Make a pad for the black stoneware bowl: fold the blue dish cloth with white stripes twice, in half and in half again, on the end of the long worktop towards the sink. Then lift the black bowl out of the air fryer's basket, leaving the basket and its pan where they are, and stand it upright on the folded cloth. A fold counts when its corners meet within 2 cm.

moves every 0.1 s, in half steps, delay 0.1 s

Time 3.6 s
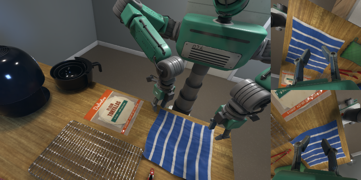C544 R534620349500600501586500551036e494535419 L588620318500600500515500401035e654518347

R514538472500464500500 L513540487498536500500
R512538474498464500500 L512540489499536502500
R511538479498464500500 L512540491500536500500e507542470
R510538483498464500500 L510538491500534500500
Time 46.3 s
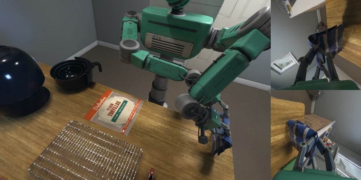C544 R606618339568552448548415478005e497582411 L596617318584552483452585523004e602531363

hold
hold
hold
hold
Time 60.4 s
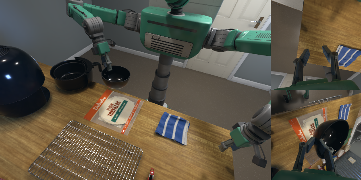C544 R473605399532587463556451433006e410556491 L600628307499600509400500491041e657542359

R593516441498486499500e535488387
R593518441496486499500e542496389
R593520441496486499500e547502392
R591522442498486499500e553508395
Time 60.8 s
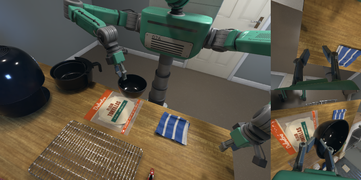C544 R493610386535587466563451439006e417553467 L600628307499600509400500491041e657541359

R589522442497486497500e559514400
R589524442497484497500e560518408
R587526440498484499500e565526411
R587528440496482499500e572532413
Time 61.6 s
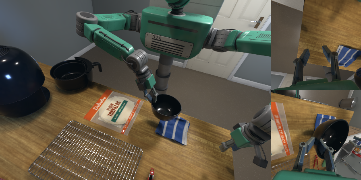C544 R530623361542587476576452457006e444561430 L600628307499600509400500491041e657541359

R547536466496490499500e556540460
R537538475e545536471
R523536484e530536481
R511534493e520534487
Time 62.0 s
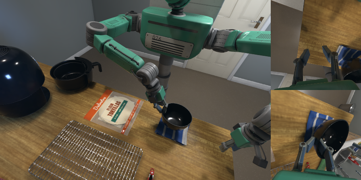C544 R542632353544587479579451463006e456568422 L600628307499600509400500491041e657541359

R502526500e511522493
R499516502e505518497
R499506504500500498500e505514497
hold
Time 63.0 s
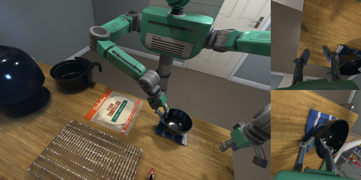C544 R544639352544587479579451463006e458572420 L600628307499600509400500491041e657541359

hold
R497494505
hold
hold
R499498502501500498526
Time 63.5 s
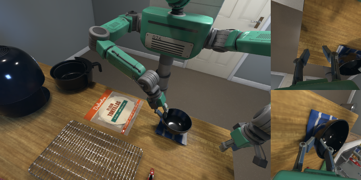C544 R543639352544587479579451463006e458572420 L600628307499600509400500491041e657541359

R496496501
R493480504
R488458509500500500529
R480438519504500507500
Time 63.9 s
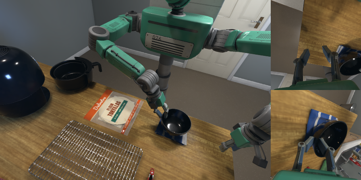C544 R542637352545587480579451463027e457572421 L600628307499600509400500491041e657541359

R475424526508500517528e503442503
R475420533510500524500e509436504
R473424535510500526522e515438503
R477438532509498522500
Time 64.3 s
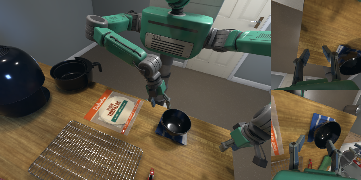C544 R537622357533593485584463460068e456560422 L600628307499600509400500491041e657541359

R482454527508498517500
R490474517506500509500
hold
hold
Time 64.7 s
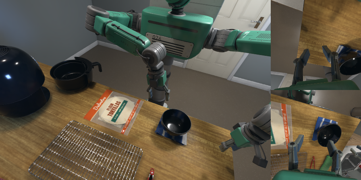C544 R534614361524596489587474459071e458551424 L600628307499600509400500491041e657541359

hold
hold
hold
hold
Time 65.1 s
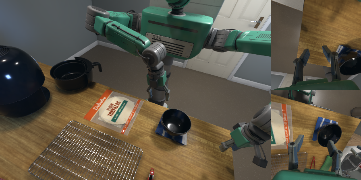C544 R534614361524597490587474459071e458551424 L600628307499600509400500491041e657541359

hold
hold
hold
hold
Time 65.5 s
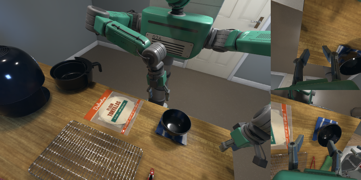C544 R534614361524597490587474459071e458551424 L600628307499600509400500491041e657541359

done
